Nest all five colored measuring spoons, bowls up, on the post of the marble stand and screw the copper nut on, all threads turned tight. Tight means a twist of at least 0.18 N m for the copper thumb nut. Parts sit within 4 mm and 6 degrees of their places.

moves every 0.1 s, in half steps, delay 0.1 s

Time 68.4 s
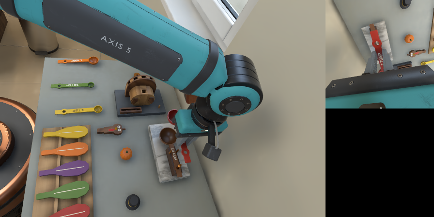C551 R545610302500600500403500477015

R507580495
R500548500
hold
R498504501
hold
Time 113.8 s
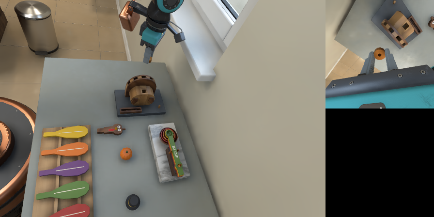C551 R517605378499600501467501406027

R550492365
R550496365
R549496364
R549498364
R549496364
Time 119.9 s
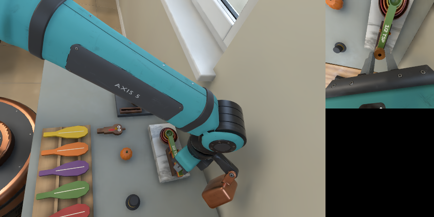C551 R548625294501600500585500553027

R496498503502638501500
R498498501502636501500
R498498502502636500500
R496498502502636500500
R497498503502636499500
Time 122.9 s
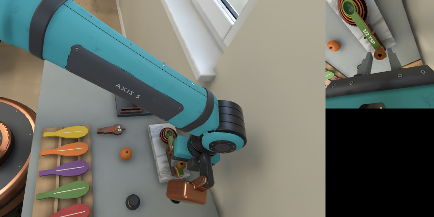C551 R548625294500600500599500513039

R498498502498354500500
R497498501499354497500
R497496501499354497500
R499496501499356499500
R498496501499354498500
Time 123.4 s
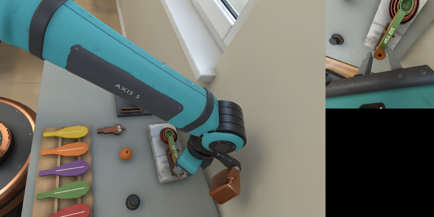C551 R548625294500600500539500592039

R499498503500354500500
R498496500500354500500
R498498502500356500500
R498496502498356500500
R497496501498354499500
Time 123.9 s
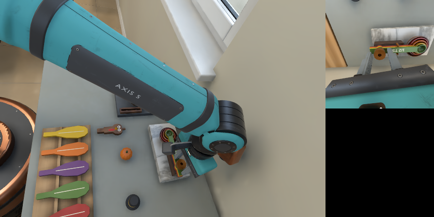C551 R548625294500600500440500580039

R497496500500354500500
R499498501500354500500
R498498501500354500500
R499498503500354500500
R498496502500358500500
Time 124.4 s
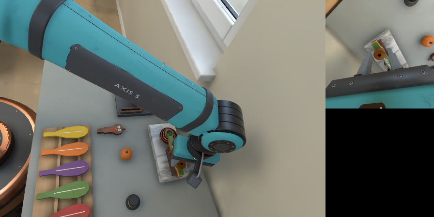C551 R548625294501600500401501488039

R498496502500374500500
R497498501498396499500
R497498501498434499500
R499498502499466502500
hold
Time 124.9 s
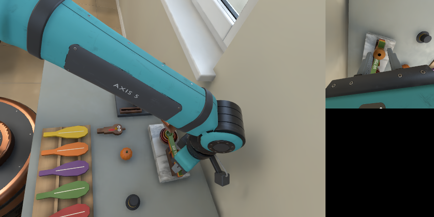C551 R548625294501600500430500429039

R499496501500498500461
hold
hold
hold
R499496501500506500500
R499496501500528500500
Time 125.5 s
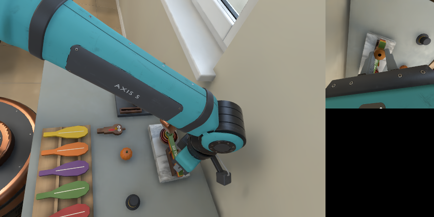C551 R548625294500600500430500428027

R499496501500558500500
R497496500500594500500
R497496500500622500500
R497496501500638500500
R497496501500644500500
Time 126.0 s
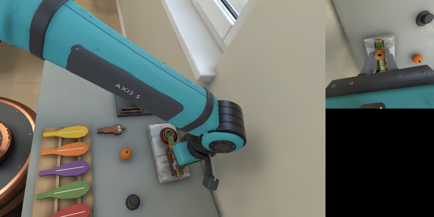C551 R548625294500600500401500484027

R498496502502644500500
R496496502502646500500
R496496501502646499500
R496496502502646499500
R496496501502646499500
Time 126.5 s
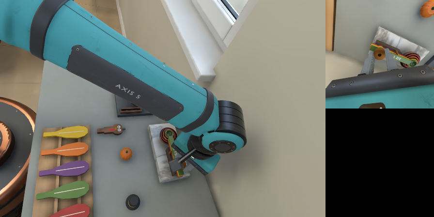C551 R548625294500600500436500577027

R496496502500646500500
R497496501500646500500
R496496501502644501500
R496496502502644500500
R496494503502646500500
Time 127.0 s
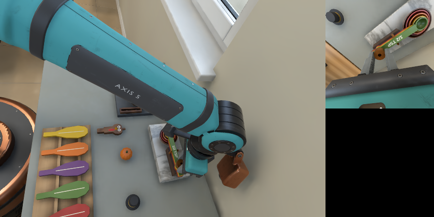C551 R548625294501600500534500594027

R496494501502646499500
R497494502503646501500
R497494503503646500500
R496494502502646501500
R497494503502646501500
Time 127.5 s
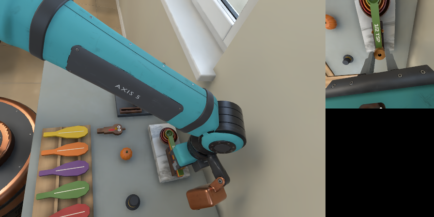C551 R548625294500600500598500518027

R498494502502644500500
R498494502502644500500
R497494503502644500500
R497494504502646499500
R497494502502644499500
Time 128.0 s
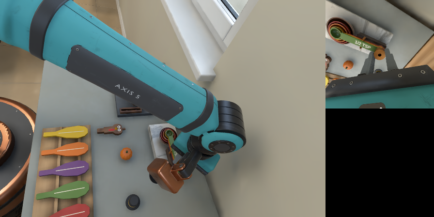C551 R548625294500600499566499425027

R497494503503628500500
R497494501503604499500
R497494501503566499500
R498494502502534500500
hold
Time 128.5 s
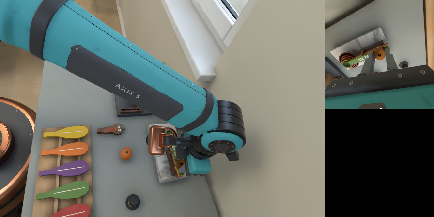C551 R548625294500600499503499400027

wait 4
R498492502
hold
hold
R498492502500500500512
hold
hold
hold
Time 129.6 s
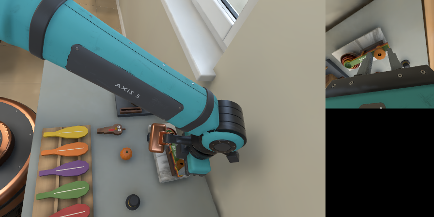C551 R548624294500600499502499400039

R498498500500484500500
R498498500500458500500
R496496502500422500500
R498498502500392500500
R498498502500370500500
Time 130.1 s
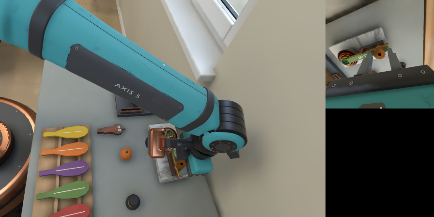C551 R548625294500600500528500404039

R497498501498358499500
R499496502498354499500
R497496503499354499500
R498496501499354498500
R498498501499356498500
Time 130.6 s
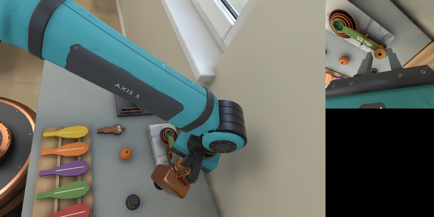C551 R548624294500600500596500472039

R498498500498354498500
R498496502498356500500
R498496501498354500500
R499496502500354500500
R499498502500354500500
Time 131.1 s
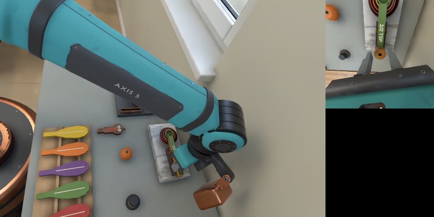C551 R548624294500600500572500569039

R498498501499354498500
R496498502499356498500
R496496501499356498500
R498496502500356500500
R498496502500354500500
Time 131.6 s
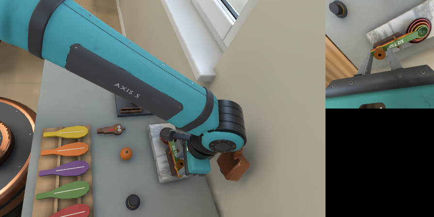C551 R548625294500600500477501597039

R499498502500354500500
R497498501500354500500
R497498500500354500500
R498496501500354500500
R498496501500354500500
